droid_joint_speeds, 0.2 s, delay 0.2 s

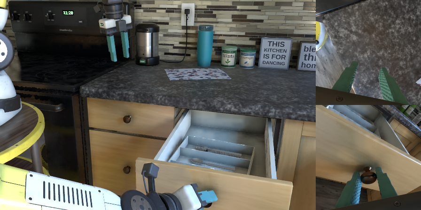R joints 36 84 51 86 29 19 6, 739 58 43, 36 85 -37, 71 1 71, 31. L joints 59 3 8 118 -13 44 -75, 331 524 272, 4 14 -99, 53 83 14, 45. Camera 811 -546 484, -28 90 -33, 96 30 1

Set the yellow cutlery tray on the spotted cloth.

[0.00, 0.00, 0.00, 0.00, 0.00, 0.00, 0.00, 1.00, -0.31, 0.19, 0.20, 0.14, -0.55, -0.47, -0.31, 0.73]
